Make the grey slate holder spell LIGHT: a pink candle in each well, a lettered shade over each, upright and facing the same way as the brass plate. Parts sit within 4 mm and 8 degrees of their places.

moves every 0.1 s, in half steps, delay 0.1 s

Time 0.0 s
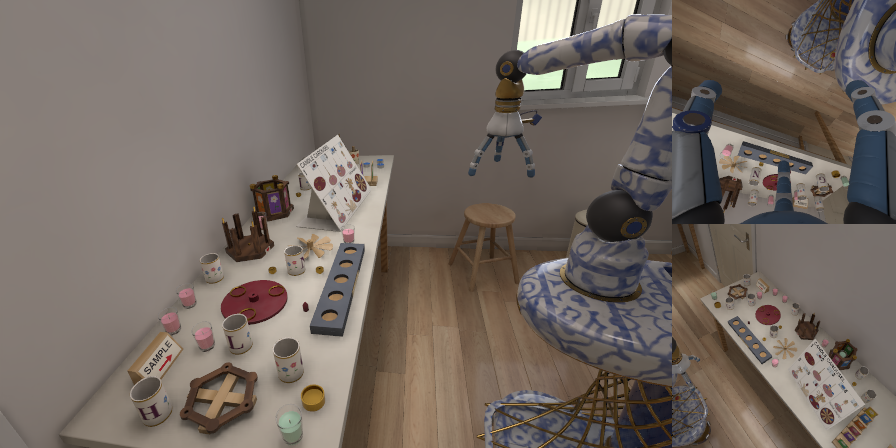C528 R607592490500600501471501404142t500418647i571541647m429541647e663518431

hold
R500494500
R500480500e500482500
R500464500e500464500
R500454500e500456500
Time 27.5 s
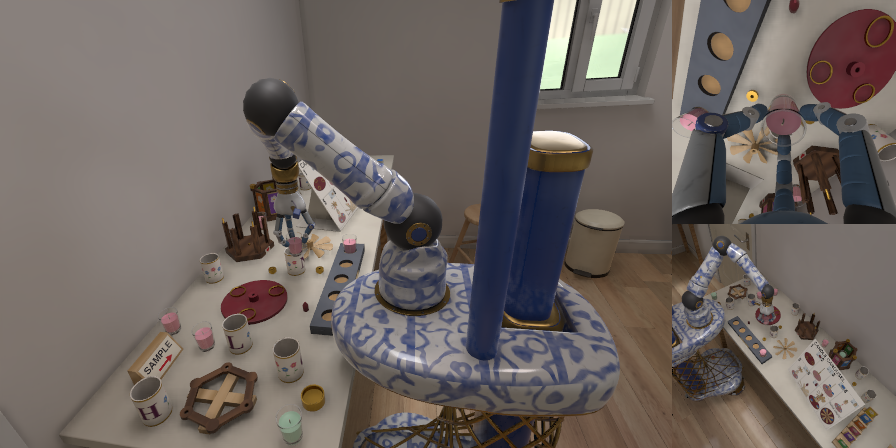C528 R467631485499600500402499518040t500470646i525515646m477513646e474526417

R598500526e524484536
R593500525e523486539
R585504524500500500500e521490539
R568516519e515500538
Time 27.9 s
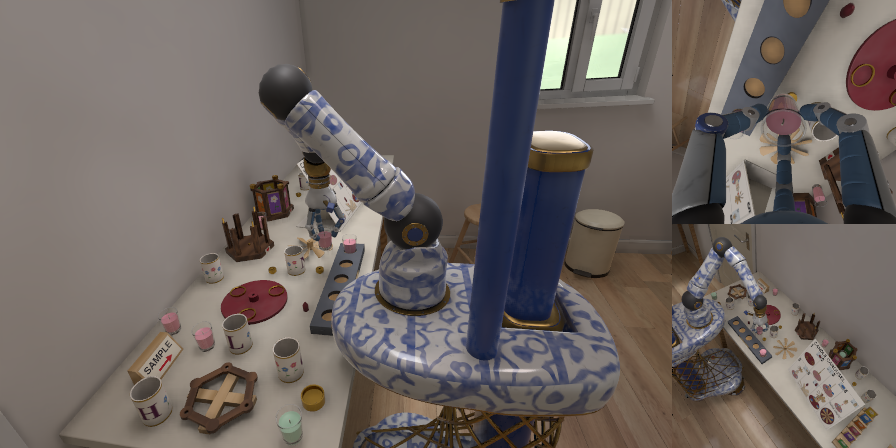C528 R489632491500600500402500518040t500470646i525515646m477513646e480523426

R551528512e506508535
R530532507e497512529
R513530504
R505522503
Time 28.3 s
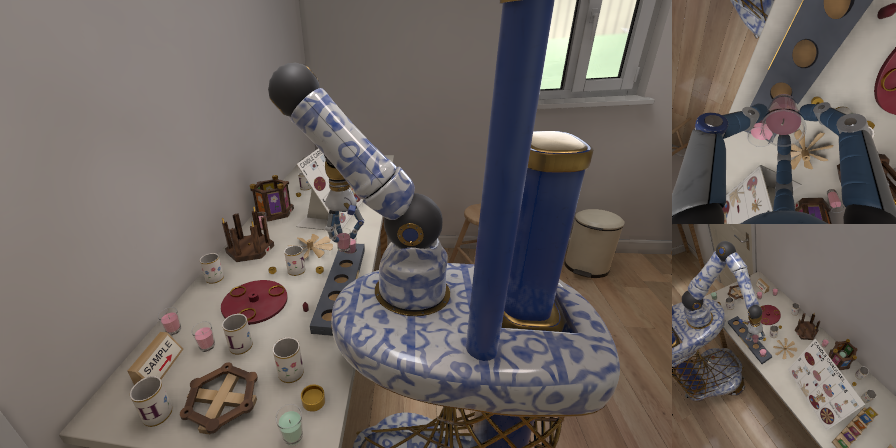C528 R499638493500600499402500518040t500470646i525515646m477513646e480525433

R502514500
R502506500
R500502500
hold
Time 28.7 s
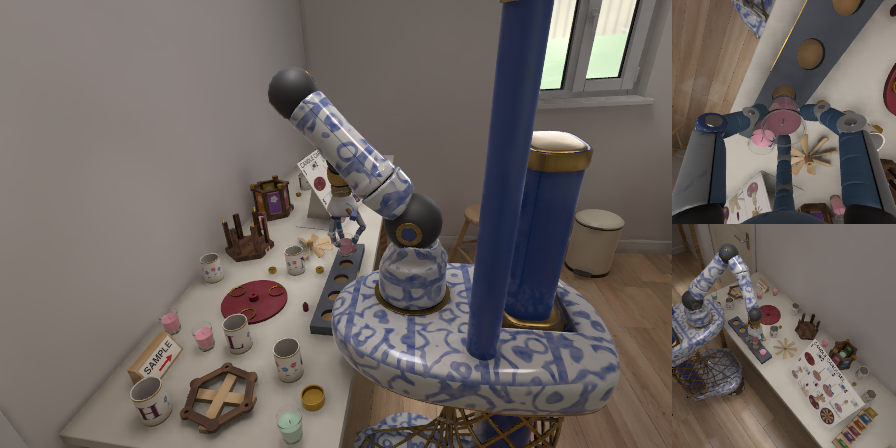C528 R499641493500600499402500518040t500470646i525515646m477513646e480526434

hold
hold
R498508500
R496518501
R496530503
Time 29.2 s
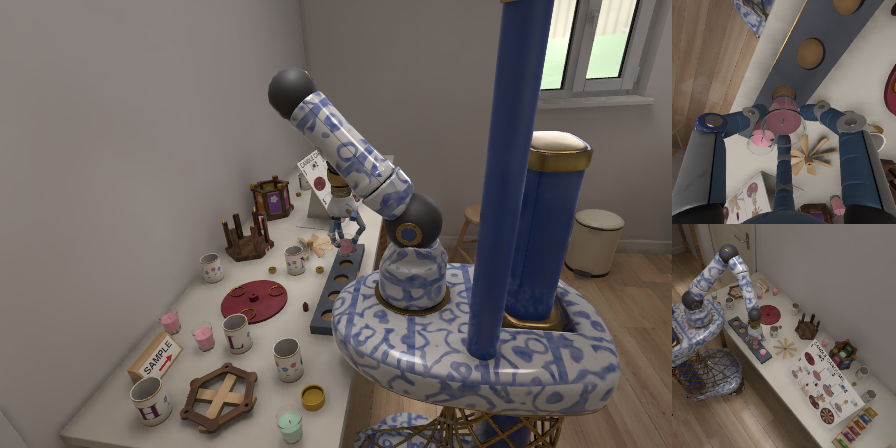C528 R499642493500600499402500518040t500470646i525515646m477513646e479527435

R498538502
R498534500
R500526500
R500518500
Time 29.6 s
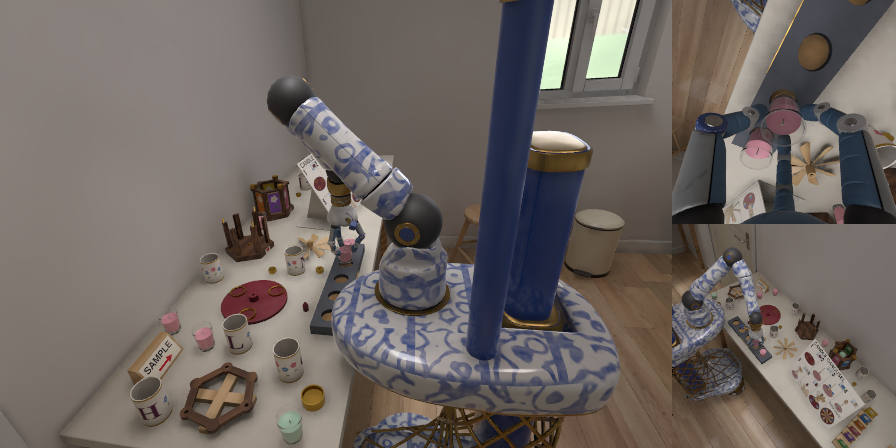C528 R498650493500600499402500518040t500470646i525515646m477513646e478531440

R500514500
R500510498
R500504500
R500502500
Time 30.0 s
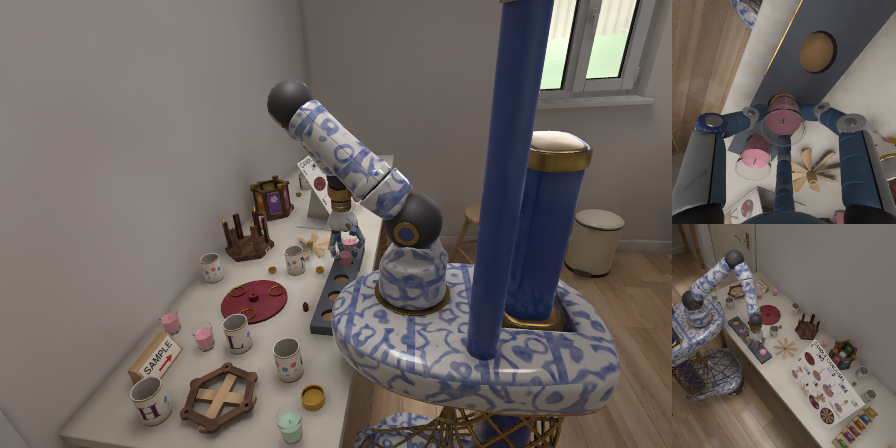C528 R498653493500600499402500518040t500471646i525515646m477514646e477532441

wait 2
Rt500506498i492494497m507495497
Rt500502499i497498499m502498499
Rt500499500i501500500m499500500
Rt500499500i501501500m499501500
Rt500498500i502501500m499501500
Rt500498500i502501500m498501500
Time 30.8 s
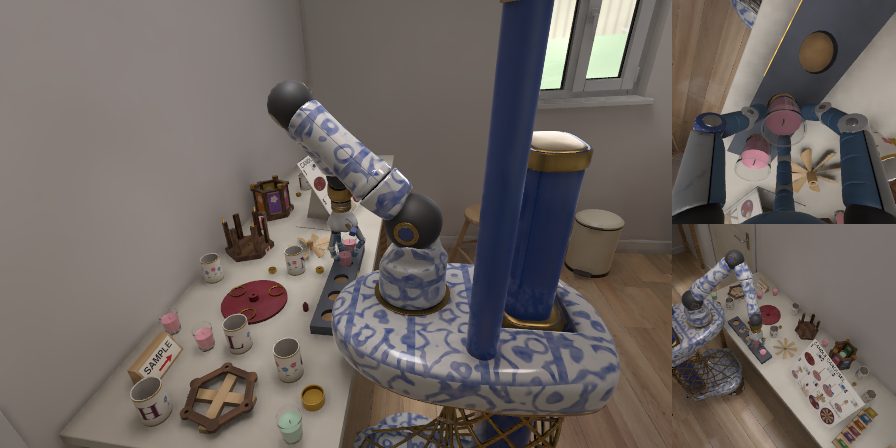C528 R498653494500600499402500518045t500468646i527516646m475515646e477532441

Rt500494500i505503500m493504500
Rt500494500i505503500m492504500
hold
Ri503501500
hold
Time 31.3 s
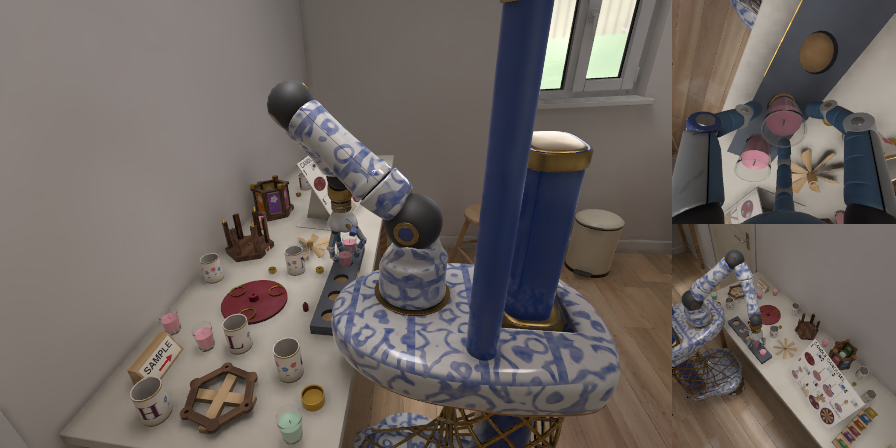C528 R498653494500600499402500518059t500462646i532519647m468519646e477532441

Ri501500500
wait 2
R500488500t500495500i504502500m496502500
R500476500e501488484
R497460496e504482473
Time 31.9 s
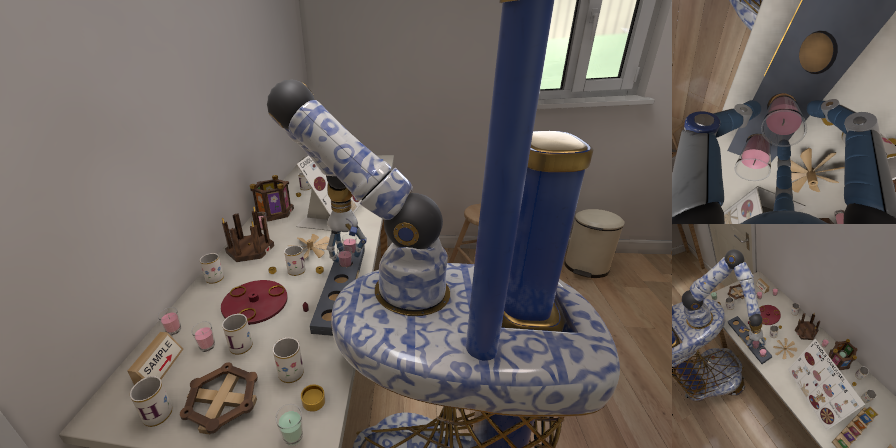C528 R498651494500600499402500518063t500460646i534520647m466520646e477531440

R489450494e506476464
R473456486e501480457
R454468477500502500500e494486452
R433482467e485494446
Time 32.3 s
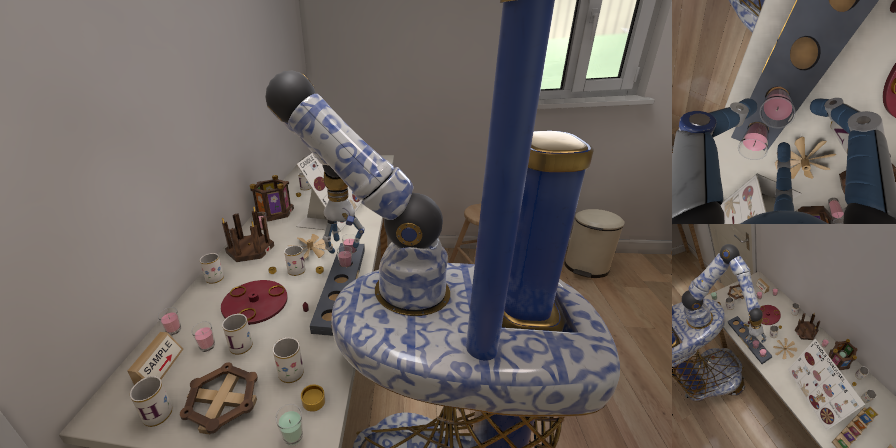C528 R494642491500600500402500518068t500457646i536521646m464521646e478526430

R420492461500502500500e480502443
R411498456500504500500
R407500453
R406500451498502500500
